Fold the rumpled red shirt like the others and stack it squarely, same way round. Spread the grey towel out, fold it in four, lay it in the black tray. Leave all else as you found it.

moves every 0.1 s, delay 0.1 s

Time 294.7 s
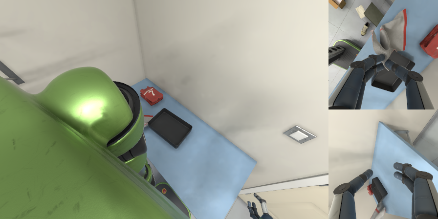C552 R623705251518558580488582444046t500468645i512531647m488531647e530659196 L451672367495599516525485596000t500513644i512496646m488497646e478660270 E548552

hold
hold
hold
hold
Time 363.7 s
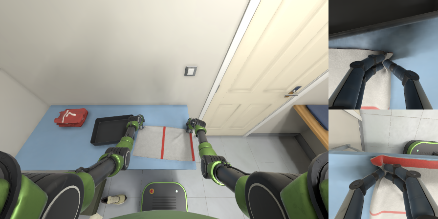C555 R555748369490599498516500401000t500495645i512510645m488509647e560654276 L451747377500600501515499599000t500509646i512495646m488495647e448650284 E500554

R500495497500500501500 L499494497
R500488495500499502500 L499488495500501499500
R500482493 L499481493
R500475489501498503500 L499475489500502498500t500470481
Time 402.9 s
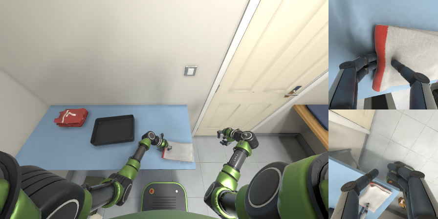C555 R606712333495599513550514415019t500481645i512517646m488517647e561660245 L504747326520598497598480490029t500526646i512480646m488480647e451659254 E500554

Lt500501500i500505500m500505500
L499502499i500505500m500505500
Li500505500m500505500
Li500505500m500505500
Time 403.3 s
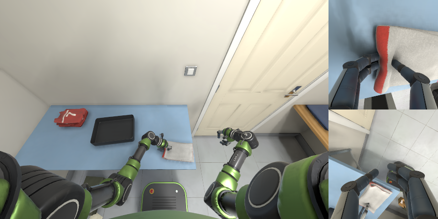C555 R606712333495599513550514415019t500481645i512517646m488517647e561660245 L504747326520598497598480490026t500527646i512484647m488485647e452659255 E500554

Li500506500m500506500
Li500506500m500506500
L499502499i500507499m500507499
Li500508499m500507499
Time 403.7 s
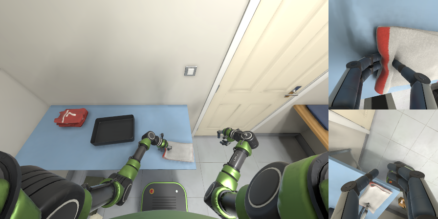C555 R606712333495599513550514415019t500481645i512517646m488517647e561660245 L504747326520598498598480490022t500528646i512488648m488490648e452659255 E500554

Lt500499500i500508499m500508499
Li500507499m500507499
Lt500499500i500508499m500508499
L500502498t500495499i500505498m500505498
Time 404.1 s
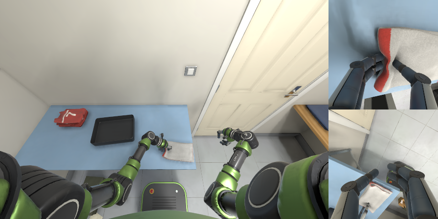C555 R606712333495599513550514415019t500481645i512517646m488517647e561660245 L504747326520598498598480490018t500529646i512493648m488494648e452659255 E500554

Lt500488497i500509495m500509495
Lt500481494i500513493m500513493
Lt500481494i500513493
Lt500484495i500510495m500510495
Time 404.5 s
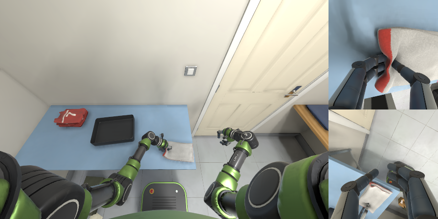C555 R606712333495599513550514415019t500481645i512517646m488517647e561660245 L504747326520598498598480490007t500524644i512500645m488500645e451659255 E500554

hold
L498502499
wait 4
L498499499
L498495499500500500500
L497490498500500499500
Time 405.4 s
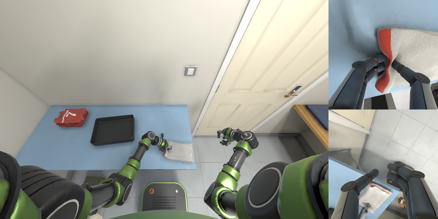C555 R606712333495599513550514415019t500481645i512517646m488517647e561660245 L504747326520598497598480490007t500524644i512500645m488500645e451659254 E500554

L497485498500500497500
L496479498500500496500m500510495
L495474499500500495500
L494468500500500494500
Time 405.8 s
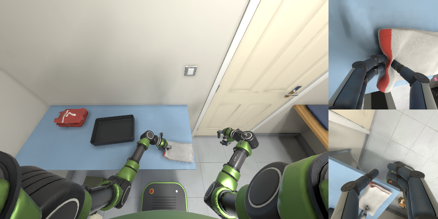C555 R606712333495599513550514415019t500481645i512517646m488517647e561660245 L503741325523597497597477490006t500523644i512500645m488500645e450659251 E500554

L493464500500500494500
L492462500500499493500
L492461501500498493500
L491461501499497492500
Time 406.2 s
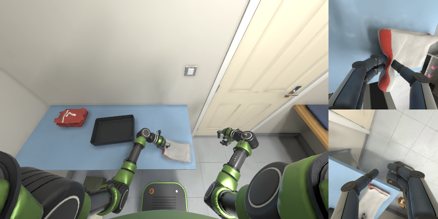C555 R606712333495599513550514415019t500481645i512517646m488517647e561660245 L501729326530595498595470491006t500524644i512500645m488500645e449660247 E500554

L491461502499497492500
L490461503499497492500
L489462503499498493500
L489462504499498492500
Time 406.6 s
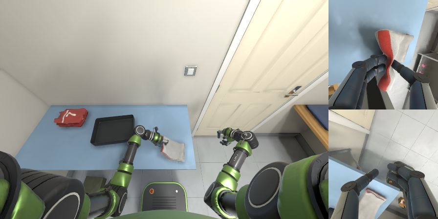C555 R606712333495599513550514415019t500481645i512517646m488517647e561660245 L498717327538592498592461495006t500524644i512500645m488501645e448660244 E500554

L488462504499498493500
L487462505500496493500
L487463506500496494500
L486464507500495495500
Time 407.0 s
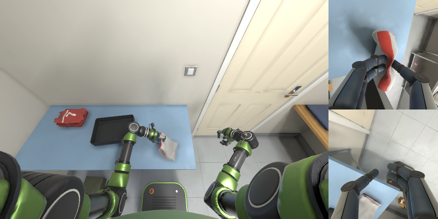C555 R606712333495599513550514415019t500481645i512517646m488517647e561660245 L495704329545589499589455498006t500524644i512500644m488501645e447660243 E500554

L485464508500495495500
L484465509500495495500i500509496
L483465510500495495500
L483466511500495495500
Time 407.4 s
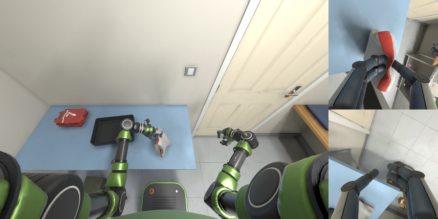C555 R606712333495599513550514415019t500481645i512517646m488517647e561660245 L490693332550587502586450503006t500524644i512501644m488501645e447660244 E500554

L482467512500495495500
L483470511500495496500
L484473510500496496500
L486477509500496497500
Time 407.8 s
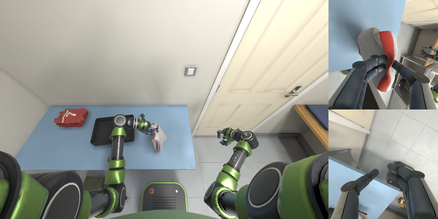C555 R606712333495599513550514415019t500481645i512517646m488517647e561660245 L485683336554584505584446507006t500524644i512501644m488501645e447660246 E500554

L488481508501497497500
L491485506
L493489504
L495493502500499499500
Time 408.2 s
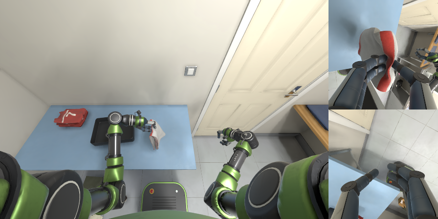C555 R606712333495599513550514415019t500481645i512517646m488517647e561660245 L481678338556583507582444509006t500524644i512501644m488501645e446659249 E500554

hold
hold
hold
hold
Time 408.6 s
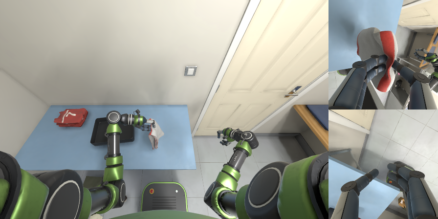C555 R606712333495599513550514415019t500481645i512517646m488517647e561660245 L481677339556582507582443510006t500524644i512501644m488501645e446659249 E500554

hold
hold
hold
hold
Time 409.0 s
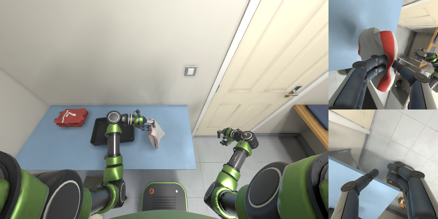C555 R606712333495599513550514415019t500481645i512517646m488517647e561660245 L481677339556582507582443510006t500524644i512501644m488501645e446659249 E500554

hold
hold
hold
hold
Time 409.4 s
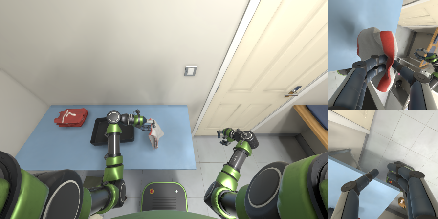C555 R606712333495599513550514415019t500481645i512517646m488517647e561660245 L481677339556582507582443510006t500524644i512501644m488501645e446659249 E500554

hold
hold
hold
hold
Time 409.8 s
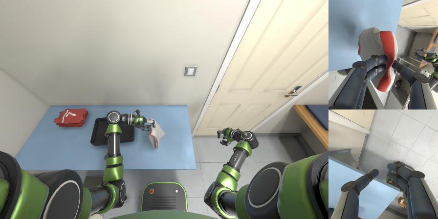C555 R606712333495599513550514415019t500481645i512517646m488517647e561660245 L481677339556582507582443510006t500524644i512501644m488501645e446659249 E500554

hold
hold
hold
hold
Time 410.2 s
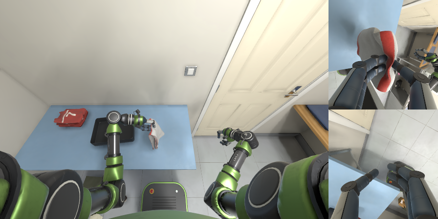C555 R606712333495599513550514415019t500481645i512517646m488517647e561660245 L481677339556582507582443510006t500524644i512501644m488501645e446659249 E500554

B501501500
B506507500
B515517500
B525528500
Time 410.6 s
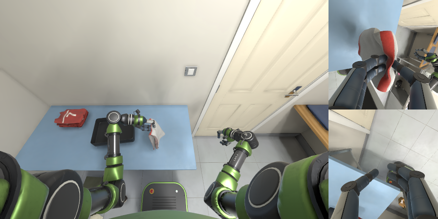C554 R605712334494599513550514415019t500481645i512517646m488517647e559660247 L480677339556583507582444509006t500524644i512501644m488501645e444660251 E500554

B533537500
B539544500
B541548500
B541547500
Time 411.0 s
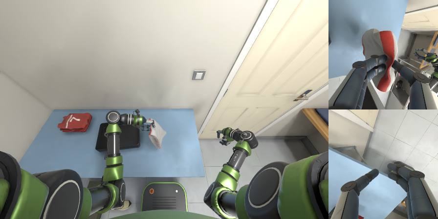C555 R605712333495599513550514415019t500481645i512517646m488517647e561660245 L480677339556582507582443510006t500524644i512501644m488501645e446659249 E500554

B537542500
B530534500
B521524500
B512513500
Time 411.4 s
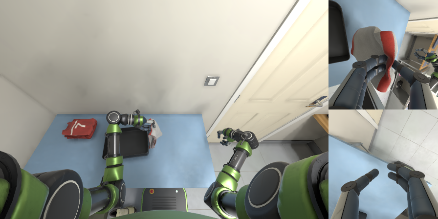C555 R607711332496599513550513415019t500481645i512517646m488517647e564660242 L482677338557582507582443510006t500524644i512501644m488501645e450659246 E500554

hold
hold
hold
hold
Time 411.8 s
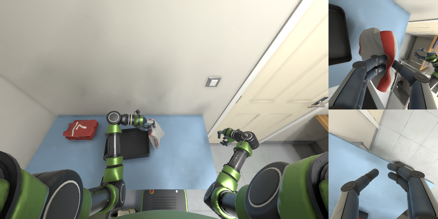C554 R606712333495599513550514415019t500481645i512517646m488517647e560660245 L481677338556582507582443509006t500524644i512501644m488501645e446660249 E500554

hold
hold
hold
hold
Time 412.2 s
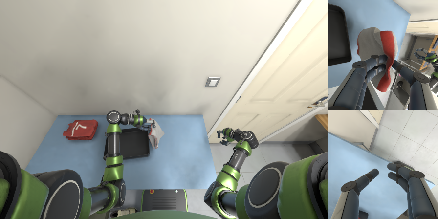C555 R606712333495599513550513415019t500481645i512517646m488517647e561660245 L481677339556582507582443510006t500524644i512501644m488501645e447659249 E500554

hold
hold
hold
hold
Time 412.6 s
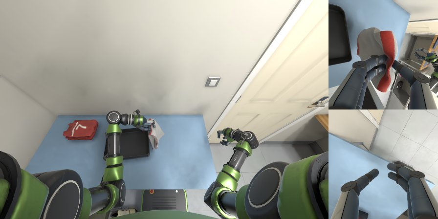C555 R606712333495599513550514415019t500481645i512517646m488517647e561660245 L481677339556582507582443510006t500524644i512501644m488501645e446659249 E500554

hold
hold
hold
hold
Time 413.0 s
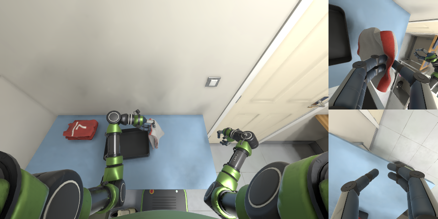C555 R606712333495599513550514415019t500481645i512517646m488517647e561660245 L481677339556582507582443510006t500524644i512501644m488501645e446659249 E500554

hold
hold
hold
hold
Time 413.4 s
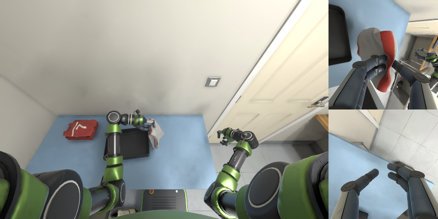C555 R606712333495599513550514415019t500481645i512517646m488517647e561660245 L481677339556582507582443510006t500524644i512501644m488501645e446659249 E500554

hold
hold
hold
hold
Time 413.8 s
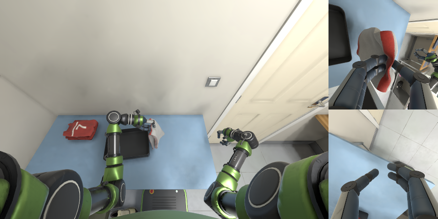C555 R606712333495599513550514415019t500481645i512517646m488517647e561660245 L481677339556582507582443510006t500524644i512501644m488501645e446659249 E500554

hold
hold
hold
hold
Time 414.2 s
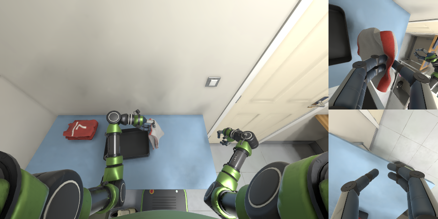C555 R606712333495599513550514415019t500481645i512517646m488517647e561660245 L481677339556582507582443510006t500524644i512501644m488501645e446659249 E500554

L497499499
L493500500
L489500501
L485501502
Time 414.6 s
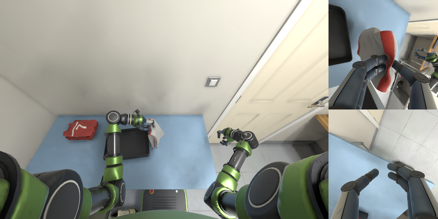C555 R606712333495599513550514415019t500481645i512517646m488517647e561660245 L479677339556582507582443510006t500524644i512501644m488501645e446659250 E500554

L480502502
L476504503
L472507503
L469510503
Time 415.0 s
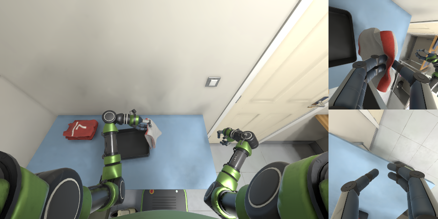C555 R606712333495599513550514415019t500481645i512517646m488517647e561660245 L474678340556582507582443509006t500524644i512501644m488501645e445659251 E500554

L467513501
L468515500500499500500
L471519498499499501500
L474523497499500502500
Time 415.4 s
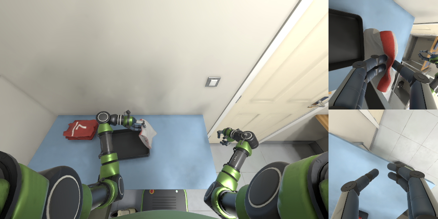C555 R606712333495599513550514415019t500481645i512517646m488517647e561660245 L462683340556582507582443510006t500524644i512501644m488501645e443659253 E500554

L477526497499500504500
L479528497500500504500
L480529496500500505500
L479529496499500505500
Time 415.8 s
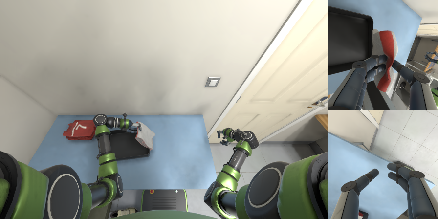C555 R606712333495599513550514415019t500481645i512517646m488517647e561660245 L455692340553584507584446510006t500524644i512501644m488501645e442659254 E500554

L478528496499500506500
L477526496499500506500
L476525496499500507500
L476525496499500507500
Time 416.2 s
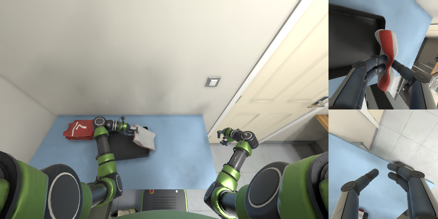C555 R606712333495599513550514415019t500481645i512517646m488517647e561660245 L448701339548588506587452511006t500524644i512500645m488501645e441659255 E500554

L475525496499500507500
L475524496499500507500
L475524496499500507500
L474524496499500507500t500485495i500510495m500510495
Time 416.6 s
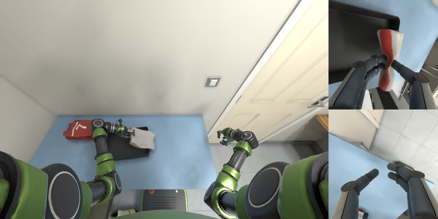C555 R606712333495599513550514415019t500481645i512517646m488517647e561660245 L440710338541591504590459511006t500523644i512500645m488500645e440658257 E500554

L474523496500499508500
L474523495500500508500
L474523495499500508500
L473523495499500508500
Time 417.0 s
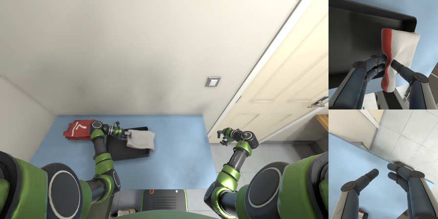C555 R606712333495599513550514415019t500481645i512517646m488517647e561660245 L431718337534594504593466511006t500523644i512500645m488500645e438658258 E500554

L473523496499500508500
L473523496499500509500
L474523496499500510500
L474523496499500510500
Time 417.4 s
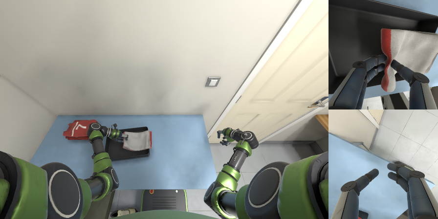C555 R606712333495599513550514415019t500481645i512517646m488517647e561660245 L423725336526596503596474512006t500523644i512500645m488500645e436657260 E500554

L474522496499500510500
L474521496499500510500
L475520496499500509500m500511494
L478518496499500508500
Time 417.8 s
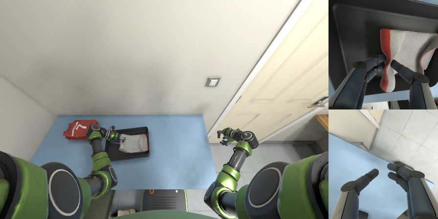C555 R606712333495599513550514415019t500481645i512517646m488517647e561660245 L415732335516599502598484512006t500523644i512500645m488500646e434657262 E500554

L481515497499500507500
L484512497499500506500
L487509498500499505500
L491507498500499504500
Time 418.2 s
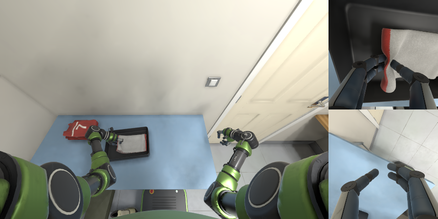C555 R606712333495599513550514415019t500481645i512517646m488517647e561660245 L408738334508600500599492512006t500522644i512499646m488499646e432656264 E500554

hold
L498501498500500502500
hold
hold
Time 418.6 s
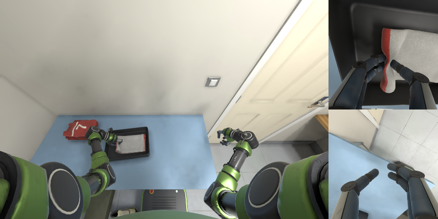C555 R606712333495599513550514415019t500481645i512517646m488517647e561660245 L406739334505600501599495513006t500522644i512499646m488499646e432656264 E500554

hold
L499501499
L498502499500500501500
L497504499500500502500
L496506499500500503500
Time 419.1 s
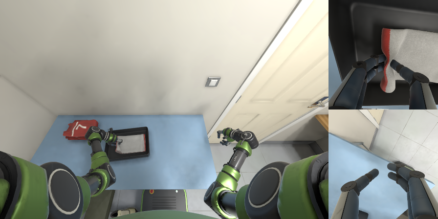C555 R606712333495599513550514415019t500481645i512517646m488517647e561660245 L406739334505600501599495512006t500522644i512499646m488499646e432656264 E500554

L497506499
L497505499500500502500
hold
hold
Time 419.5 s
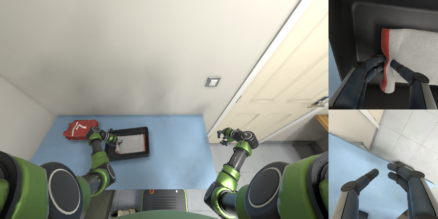C555 R606712333495599513550514415019t500481645i512517646m488517647e561660245 L405741333502600500599498512006t500522644i512499646m488499646e432656264 E500554

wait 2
Lt500488496i500508495m500508495
Lt500495499i500494499m500495499
Lt500503502i500480501m500480501
Lt500507502i500477501m500477501
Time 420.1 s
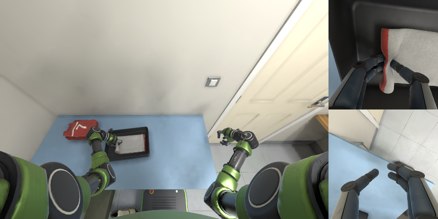C555 R606712333495599513550514415019t500481645i512517646m488517647e561660245 L405741333502600500599498512009t500521643i512494646m488495646e432656264 E500554

Lt500508502i500478500m500478500
Lt500504501i500489500m500489500
Lt500501500i500496500m500496500
hold
